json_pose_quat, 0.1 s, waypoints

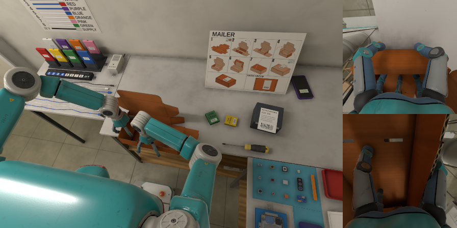R 364 -47 776, -7 1 -100, -67 74 6, 126, tips 0 -74 123, 74 0 123, 0 72 124, -72 0 123. L 422 97 802, 0 -2 -100, 74 67 -1, 88, tips 0 47 123, 47 0 123, 0 -55 123, -54 0 123. Base. Camera 93 -316 1653, 44 20 -87, 20 -97 -13
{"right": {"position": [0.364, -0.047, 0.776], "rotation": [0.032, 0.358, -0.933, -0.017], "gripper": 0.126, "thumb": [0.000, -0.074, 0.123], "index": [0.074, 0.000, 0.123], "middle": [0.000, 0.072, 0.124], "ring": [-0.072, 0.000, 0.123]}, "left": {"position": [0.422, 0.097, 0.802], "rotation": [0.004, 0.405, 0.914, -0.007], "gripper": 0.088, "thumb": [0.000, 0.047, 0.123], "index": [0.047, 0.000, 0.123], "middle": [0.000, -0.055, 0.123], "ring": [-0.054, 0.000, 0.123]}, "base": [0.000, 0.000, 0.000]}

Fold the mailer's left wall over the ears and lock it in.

{"right": {"position": [0.361, -0.051, 0.760], "rotation": [0.065, 0.359, -0.931, -0.032], "gripper": 0.118, "thumb": [0.000, -0.059, 0.127], "index": [0.071, 0.000, 0.124], "middle": [0.000, 0.070, 0.124], "ring": [-0.059, 0.000, 0.126]}, "left": {"position": [0.424, 0.101, 0.800], "rotation": [0.002, 0.405, 0.914, -0.009], "gripper": 0.070, "thumb": [0.000, 0.048, 0.123], "index": [0.047, 0.000, 0.124], "middle": [0.000, -0.040, 0.123], "ring": [-0.042, 0.000, 0.123]}}
